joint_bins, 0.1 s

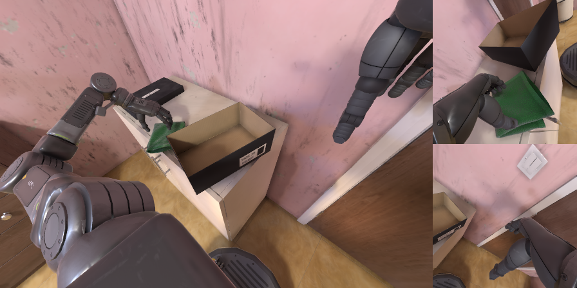R joints 141 11 -79 104 -83 100 -86, 365 52 343, 0 0 -100, 100 0 0, 96, tips 15 -12 123, 21 106 124, 4 106 125, -13 107 122, -28 104 102. L joints -46 63 72 89 112 -88 -68, 276 588 64, 4 -3 -100, -72 70 -5, 77, tips 14 -1 125, 21 -93 125, 4 -92 125, -13 -93 122, -27 -93 108. Torso joints 185. Camera 131 61 483, 41 50 -76, 68 -72 -11

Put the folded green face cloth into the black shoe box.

128 128 128 128 128 128 128 255 128 128 128 128 128 128 128 128 128 128 128 128 128 128 128 128 131 124 126 128 128 126 204 128 128 128 128 128 128 128 128 128 128 128 128 128 128 128 128
